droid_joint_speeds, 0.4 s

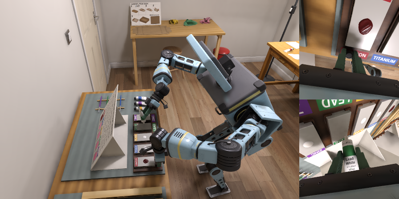R joints 140 38 -107 116 -135 46 -78, 607 -60 108, 69 43 -58, -20 88 43, 33. L joints 146 38 -118 92 -74 76 40, 576 239 36, -1 0 -100, -13 -99 0, 17. Torso joints 258. Base. Camera 736 840 972, -15 -77 -63, -98 20 -1

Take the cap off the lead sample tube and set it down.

[0.00, 0.00, 0.00, 0.00, 0.00, 0.00, 0.00, 0.72, 0.00, 0.00, 0.00, 0.00, 0.00, 0.00, 0.00, 0.71, 0.000, 0.000, 0.000, 0.000]
